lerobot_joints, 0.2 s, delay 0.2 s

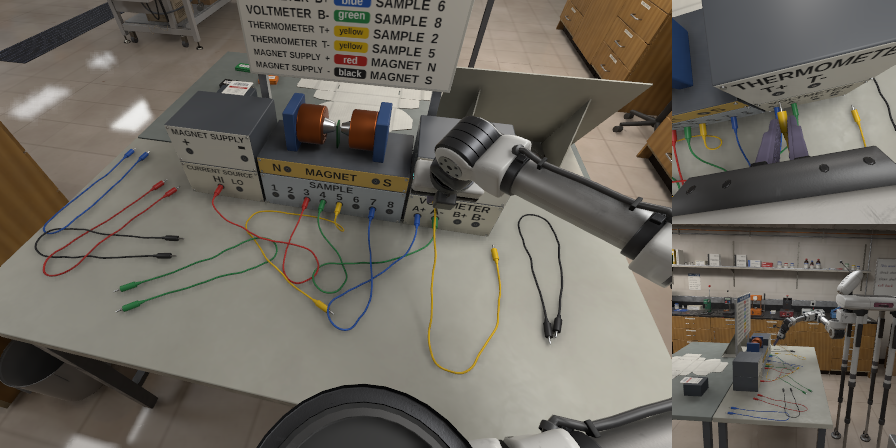R joints 73 102 -89 123 76 -66 56, 747 -80 145, 50 -1 -87, 0 -100 1, 11. Torso joints 610. Base. Head 12 49. Camera 247 16 599, 65 14 -75, 21 -98 0
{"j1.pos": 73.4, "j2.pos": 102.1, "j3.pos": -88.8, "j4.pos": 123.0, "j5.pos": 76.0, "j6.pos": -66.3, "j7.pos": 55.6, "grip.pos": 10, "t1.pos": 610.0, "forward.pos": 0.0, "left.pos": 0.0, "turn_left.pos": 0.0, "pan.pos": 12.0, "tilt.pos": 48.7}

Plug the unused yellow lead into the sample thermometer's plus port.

{"j1.pos": 71.4, "j2.pos": 102.4, "j3.pos": -89.6, "j4.pos": 120.0, "j5.pos": 76.0, "j6.pos": -65.1, "j7.pos": 54.8, "grip.pos": 0, "t1.pos": 609.4, "forward.pos": 0.0, "left.pos": 0.0, "turn_left.pos": 0.0, "pan.pos": 12.1, "tilt.pos": 48.5}
